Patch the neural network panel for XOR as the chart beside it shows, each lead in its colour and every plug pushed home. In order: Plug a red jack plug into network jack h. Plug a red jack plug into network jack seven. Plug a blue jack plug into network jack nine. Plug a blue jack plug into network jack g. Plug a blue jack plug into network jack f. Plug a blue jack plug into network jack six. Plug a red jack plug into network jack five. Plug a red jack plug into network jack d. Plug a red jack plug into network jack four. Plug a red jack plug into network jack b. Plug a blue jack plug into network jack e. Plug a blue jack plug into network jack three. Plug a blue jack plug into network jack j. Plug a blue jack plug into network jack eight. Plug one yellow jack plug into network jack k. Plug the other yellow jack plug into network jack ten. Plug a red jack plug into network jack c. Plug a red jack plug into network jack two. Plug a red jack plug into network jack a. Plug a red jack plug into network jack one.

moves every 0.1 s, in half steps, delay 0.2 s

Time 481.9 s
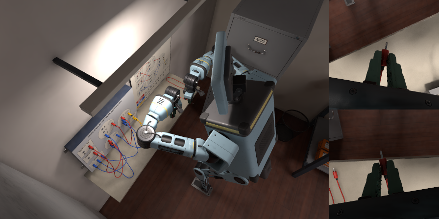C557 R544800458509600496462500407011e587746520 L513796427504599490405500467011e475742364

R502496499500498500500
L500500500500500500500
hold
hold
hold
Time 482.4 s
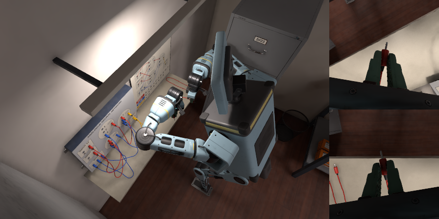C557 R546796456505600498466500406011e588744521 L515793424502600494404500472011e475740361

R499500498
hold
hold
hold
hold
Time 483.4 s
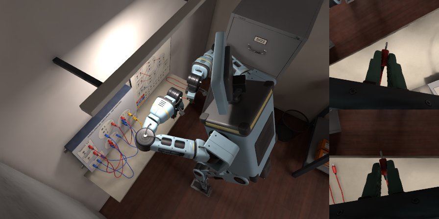C557 R544796455505600498468500405011e584744519 L513793423501600494404500471011e474740358

B511531562
B512534568
B512535570
B512535570
B511532566
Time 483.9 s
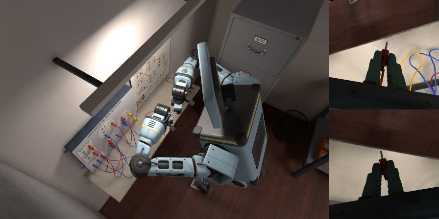C557 R519796431506600499488500401011e546744503 L496793393503600495412500452011e471740322

B510529560
B509524551
B507519539
B505512525
B502505511
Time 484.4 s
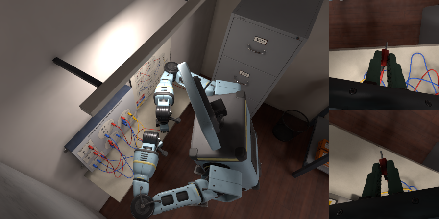C557 R498796398506600501511500401011e507744474 L484793355504600496426500432011e477740281

hold
hold
hold
hold
hold
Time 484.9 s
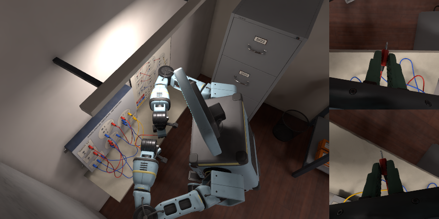C557 R495796391506600501516500401011e500744468 L483793349504600496429500429011e479740274

hold
hold
hold
hold
R493492500500492500500 L492494496500508500500
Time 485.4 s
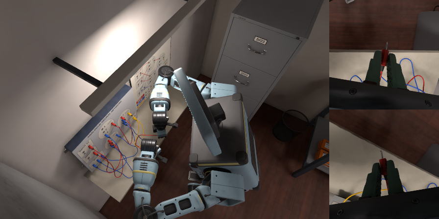C557 R495796391506600501516500401011e500744468 L483793348504600496429500429011e479740274

R481482501500484500500 L480484489500518500500
R463466499501470497500 L465472480499534498500
R448454499501456497500 L450460473497548499500
R434440499502444499500 L435450465497562499500
R425432500503436498500e490452468 L427442460496572498500e509472484
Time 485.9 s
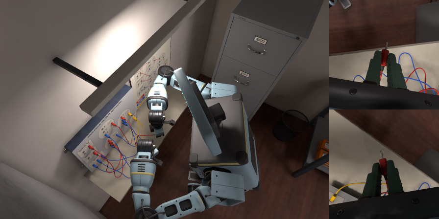C557 R489791391507600502532500405011e500742466 L477788345504600494418500443011e480739272

R427434499503432498500e493436466 L427444460496574501500e511454485
R434440499502430499500e499432467 L435448465496576501500e510460490
R446450499503430501500e498448470 L447456473497576499500e513464491
R457464501503430501500e502456474 L459470479498576501500e510470493
R470476502502430499500e503470483 L470478484498576501500e508486490
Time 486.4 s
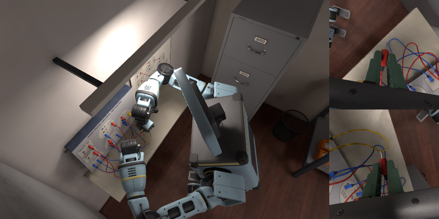C557 R471774391506600508580500441011e498729458 L459774336500600491400500507011e483731268

R477476499501432502500 L477480487498576501500e504498492
R478480493503434501500e500482483 L473486489498576504500e503502491
R474480486506436501500e501470473 L465492488496576508500e505504489
R472480473509440503500 L452498487493574512500e503506491
R470476463513444508500 L440504487494574516500e504510488
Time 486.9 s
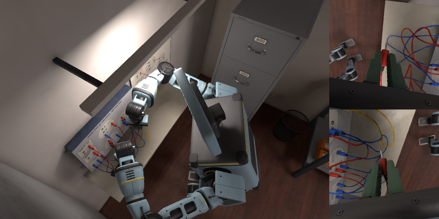C557 R463767390500599512600500499011e498721453 L451769332491599492428499570011e485727266

R469474451517448510500 L429510485498572521500e509514477
R465474446518452512500 L424512484501570526500e510528469
R462476444517452515500 L419514488505570528500
R460478452513454515500 L419516495506566527500
R454482468511456516500 L416516509510562525500
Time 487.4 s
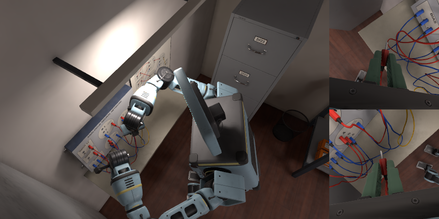C557 R454761378484596522588504547011e497715438 L433771328471596503488493599011e486731261

R445490487509458516500 L417516523513558523500
R438500509506464515500 L418516537514550517500
R435506522505470514500 L422514549515540514500
R443508527503476512500 L435514550512530511500
R457506522502484511500 L451510541510520508500
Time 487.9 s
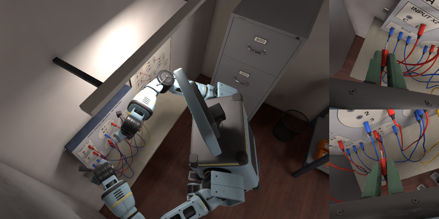C557 R440758374463591520563509577011e496714431 L411775333461587531541486590011e486740260

R474504515500492507500 L468506527508510504500
R486502507 L481502515
L493500507503502501500
R498500501
hold
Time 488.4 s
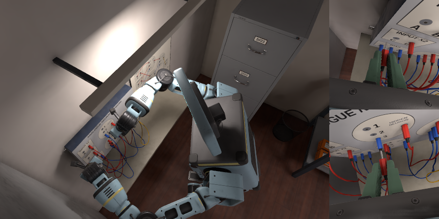C557 R431759378456588516554512583011e496716435 L401777340462582542553483583011e481744269

hold
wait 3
R501500502
hold
hold
hold
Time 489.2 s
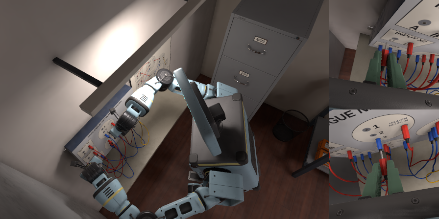C557 R431760378456588516554512583011e496716435 L401777341462582542553482583011e481745269

L502508513
L504516527
L503526537499500498500
L502530535
L500532524
L498530511
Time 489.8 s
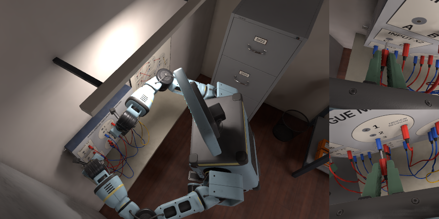C557 R431759378456588516554512583011e496716435 L401781346463583542553482583011e480746272

L493520507
L490508507
L490500507
L492500506
L493498505
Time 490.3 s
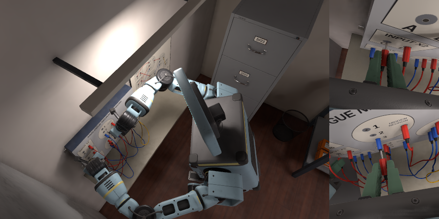C557 R431759378456588516554512583011e496716435 L400786349463583542553482583011e478749275

hold
hold
hold
hold
L492500506
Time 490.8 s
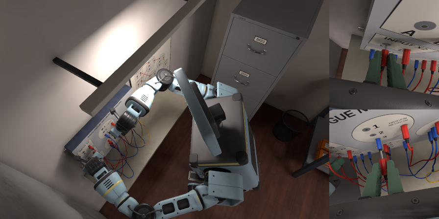C557 R431759378456588516554512583011e496716435 L399786350463583542553482583011e478748277

L485500510
L480500514
L479500515
R498502501500498500500 L479500512
hold
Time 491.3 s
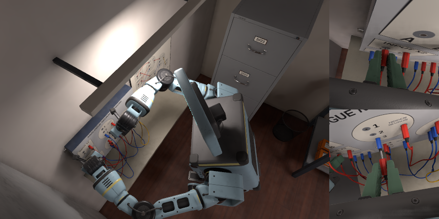C557 R432759378455588516554512583011e496716435 L398786351464583542553482583011e477748280

L493500505
L500500500
L502500499
hold
R500500500
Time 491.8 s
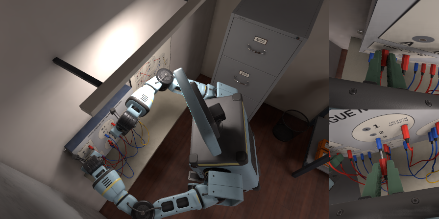C557 R431760378455588516553512584011e496716436 L397786351463583542553482583011e477748280

hold
L500500500500502500511
hold
hold
hold
L502500499
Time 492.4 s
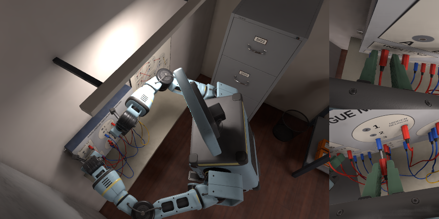C557 R431760378455588516553512584011e496716436 L397786351463583542554482582022e477748280

L502494496
L506486491
R497500499 L514474485498498501500
R492500498 L524466479497498502500
R480500499 L534464472495500506500
R472498498 L540470470493500507500
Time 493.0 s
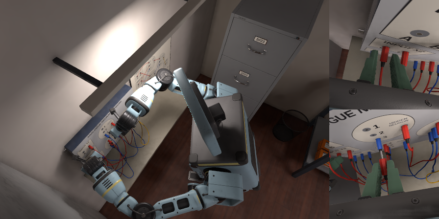C557 R431760378455588516553512584011e496716436 L399783350463583542553482583022e478747277

R473498496 L533482477492500506500
R479500498 L523492484493500505500
R488500501 L513498494
hold
L500500500
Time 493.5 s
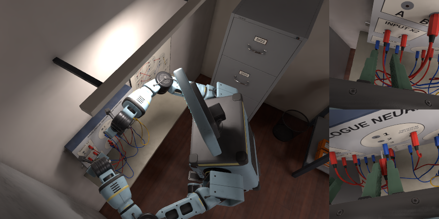C557 R425760378456588516553512584011e495718431 L407777343458583537554490584022e482743267

hold
hold
hold
R492510503
R486524507499500498500
R481536508498500497500
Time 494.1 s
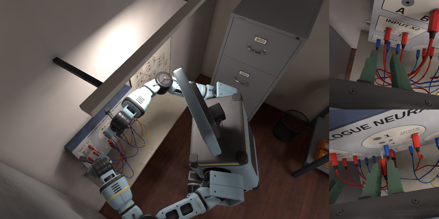C557 R425759378455588516553512584011e495718431 L408777343458583536554491584022e482743266

R483540507
R489536505
R493528505
R492516506
R490506507
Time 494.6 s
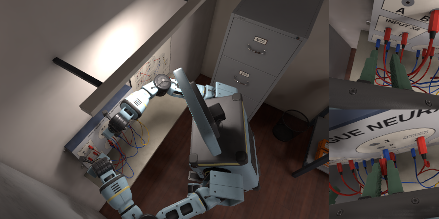C557 R421768380457589515554512584011e493723431 L408777343458583536554491584022e482743266

R490500507
R492500506
R495500506500500500500
hold
hold
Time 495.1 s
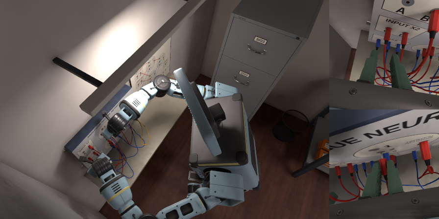C557 R419770381457589515553512584011e493724431 L408777343458583536554491584022e482743266

R491500508
R485500513
R480500516
R478500517
R478500517
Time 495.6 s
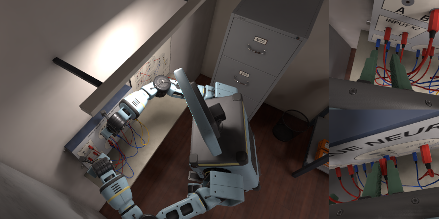C557 R418770381457589514553512584011e493724431 L408777343458583536554491584022e482743266

R485500513
R493500507
R499500503
R501500502
hold
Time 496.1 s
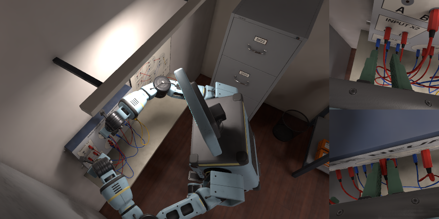C557 R417770382457589514553512584011e493725431 L408777343458583536554491584022e482743266

hold
R501500502500500500511
hold
R501500502
hold
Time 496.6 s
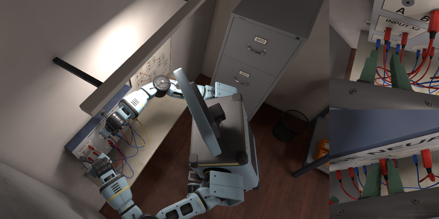C557 R417770382456589515553512584020e493725431 L408777343458583536554491584022e482743266

R500498500
R503494498
R508486497
R520476494501504497500 L505498497497498499500
R534468489499508496500 L512496492497496499500
R555468482498514494500 L522494483496490498500
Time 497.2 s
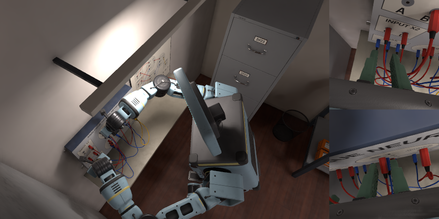C557 R418769382456589515553512584022e493724432 L408777343458583536554491584022e482743266

R573472476496520491500 L534492475497484495500e513482477
R592480471494528487500 L547488466494480492500
R602488471491534484500 L558486460492476491500
R601496481491536484500 L567486464492470488500
R593500494493534486500e507488517 L577480474494464487500
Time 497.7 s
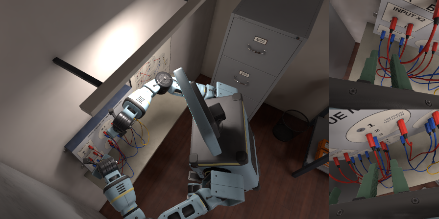C557 R434761377465592518566510574022e495717432 L415775338457586528544492589022e485740261

R584504513494530487500e508490533 L590474487493456486500
R576506530493526490500e514482549 L600472497493450483500
R570508542493524490500e521472556 L605468505495446482500
R566512547493522490500 L609468507498446480500
R567512548494522492500 L611466506501444480500e499456520
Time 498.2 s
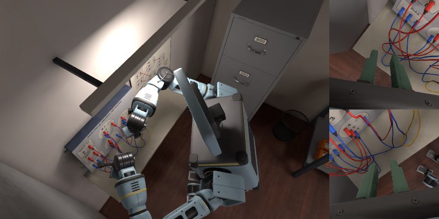C557 R458761378481596520585506551022e497714438 L437769332461592508509495600022e488733258

R564512548494522492500 L609468507501444480500e505442521
R564512548494524492500 L609468507502444482500e510440518
R563512546493524493500 L608468509505442482500e516438513
R552510540494526495500 L593474509506440484500e519440514
R539506532497530495500 L574480512507436488500e515452514
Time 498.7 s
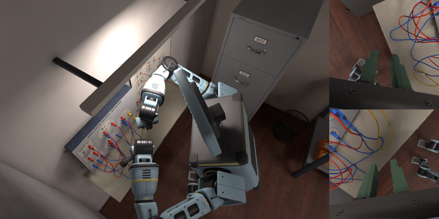C557 R475764390492598517595502532022e503712455 L466760333477597492458498591022e489720262

R525506522498536497500 L547490516506430491500e506466520
R513506515499542498500 L527496518504426495500e501474523
R505504511499544498500 L512500518501424497500e499476527
R501502509502544499500 L505502518500422500500e496484527
R498502508502544499500 L505504521500422500500e492492527
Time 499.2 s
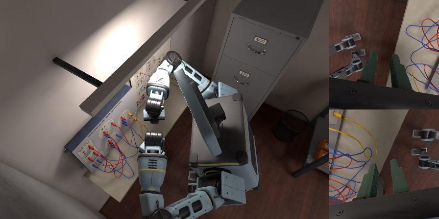C557 R485766398499599515600500502022e507712465 L483756337492599487413499549022e492709267

R497504509502546499500 L505504525500422500500e493490529
R497504514500546500500 L507506534499420498500e495484535
R498508518502546499500 L510508546499422498500e496478544
R499510523502546499500 L512510557497422499500
R498510526503546498500 L514512566497420499500
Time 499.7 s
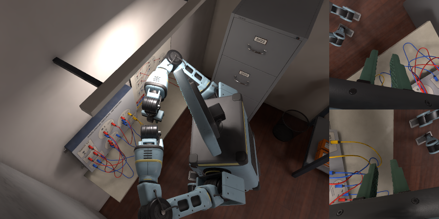C557 R484767401506599515592500460022e508711466 L484757343504599484402500478022e490705275

R498510528503544498500 L514514570499422498500
R496510529503544498500 L514512570499424498500e501482558
R496510527501540497500 L513510564499430498500e502486549
R499508523501534497500 L510508554501440497500e490508536
R499506516502524499500 L507508539501456497500e486516519
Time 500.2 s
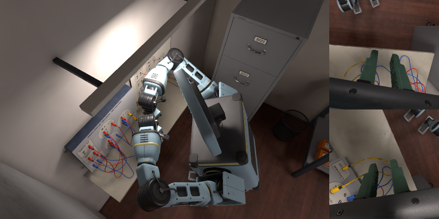C557 R484769408514598513567500426022e511711470 L488760360515598488441500419022e489700290

R498504508502514499500 L504506524501474497500
R499502503500508500500 L502502511500488500500
hold
hold
R500500500
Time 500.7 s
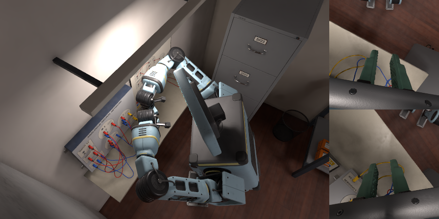C557 R483771412518598510551500414022e512712473 L489762370520598494473500404022e487701296

hold
B500500495
B501499487
B502498478
B503498469
B504497460
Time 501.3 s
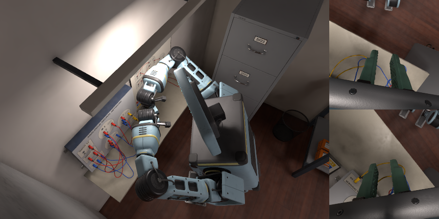C557 R484771414518598510549500413022e514712475 L490762371520598494471500404022e486701298

B505497451
B505496444
B505496438
B506495432
B507495427
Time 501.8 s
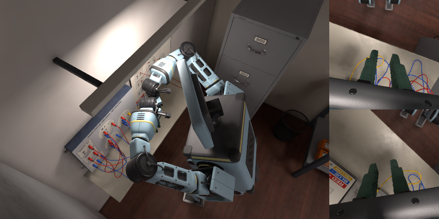C557 R491771430519598507535500406022e531712486 L490762387519598491457500410022e475701316

B507494423
B507494420
B507494419
B507494418
B507494417
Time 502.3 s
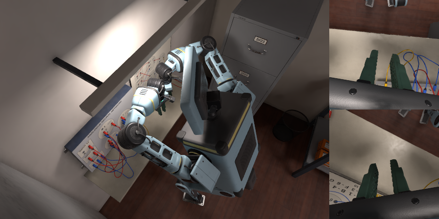C557 R510771456520598501508500400022e564712498 L497762415515598486434500425022e464701350

B507495418
B507495422
B506495426
B506495431
B506495435
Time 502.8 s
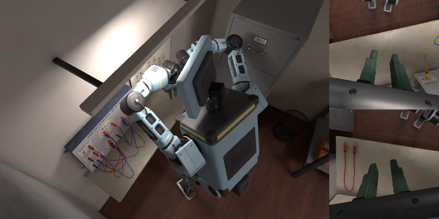C557 R539771477520598495477500403022e602712501 L514762442510598482414500449022e462701390

B506496440
B505496447
B504497456
B503498465
B502498473
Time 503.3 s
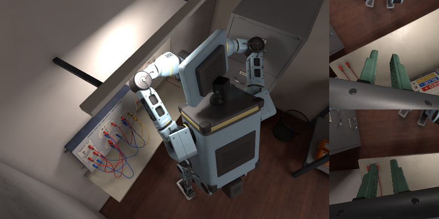C557 R564771487518598491455500411022e632712495 L532762458506598480404500470022e470701420

B501499482
B501499491
hold
hold
hold
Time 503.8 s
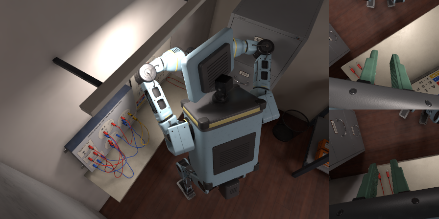C557 R575771489517598489447500415022e642712491 L540762463504598480402500479022e474701431

hold
R500508507 L502510506500496500500
R501518516499498498500 L503522515497490499500
R502534530498496497500 L508542529493482497500
R501546543497494495503 L511558541492476498500
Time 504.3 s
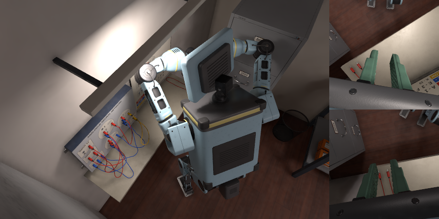C557 R574772489518598489448500415022e642713492 L540763464505598480403500477022e474701431

R500562556495492493500 L515576553491468497500
R501570565497490492500 L516586559489464495500
R502574567497490492500 L516590562490462492500
R502574567497490492503 L516592562490460492503
R502574567497490492500e465540512 L517590561493460493500
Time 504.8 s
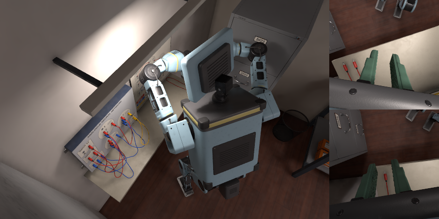C557 R575787503524596487454500411025e638721496 L544782477514595473412499452022e478712440

R502574567497490492500e459538511 L519592562493460493500
R500574568497490492500 L517592564492460491500
R500574568497490492504 L516592562493460490500e526576524
R501574569498490494500 L517590564495460489500e530574518
R501574565498490494500 L517590561495462489500e535576515
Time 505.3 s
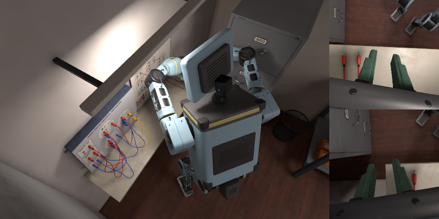C557 R575807521533593486462499407032e627733499 L548806493531591473436499423025e484732450

R501568558500492493500 L516582555496466491500
R501554550500492493500 L513564547499470491500
R500538536 L508546533500478493500
R500524522501496497500 L505530521499486496500
R500510510 L504512509
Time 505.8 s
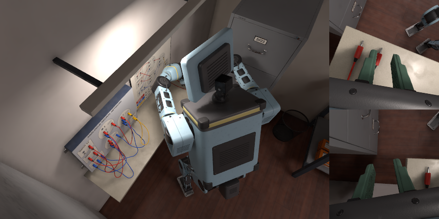C557 R576824536540591487469499405032e612748498 L552827508546587481462500407025e493751453

hold
hold
L498500501
hold
L500502500
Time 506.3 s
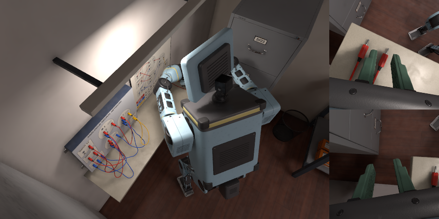C557 R576826538541590487471500404032e608751497 L553830509548586483466500406025e495755453

L499512498
L496524498500502500500
L496534498
L494536499500502500500
L496528501
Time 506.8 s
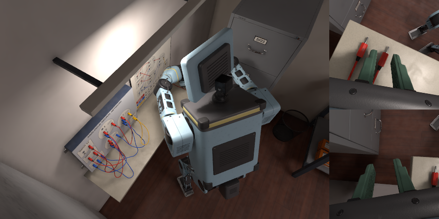C557 R576826538541590488471500404032e608751497 L552833509548586482465500406025e496757453

L497516502
hold
hold
L500502500500500500475
hold
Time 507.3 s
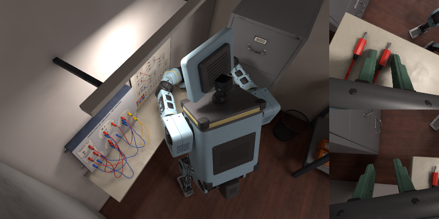C557 R576826538541590488471500404032e608751497 L551838509548586482465500406025e498762453

hold
hold
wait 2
L502494499
R498500501 L505484497
R495500496 L504470492500502500500
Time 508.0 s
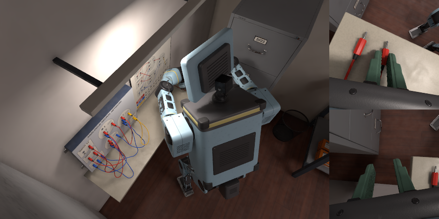C557 R576826538541590488471500404032e608751497 L551838509548586482465500406011e498762453

R491502487 L500462483499504498500
R479504473500502500500 L484464470498510497500
R467504459500504500500 L466470458498516497500
R455506446500504500500 L454476447498522494500
R453506442500504500500 L449480443495524493500
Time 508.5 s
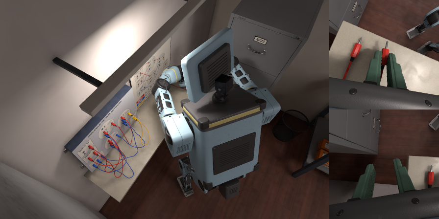C557 R574827535541590487470500405032e608751497 L551831505548586480461500408011e492755453

R453508442 L447482444495522493500
R459508448499502498500 L453484450497520495500
R470506460 L464488462496516498500
R480504475500502500500 L479492476496510498500
R490502490 L491496487
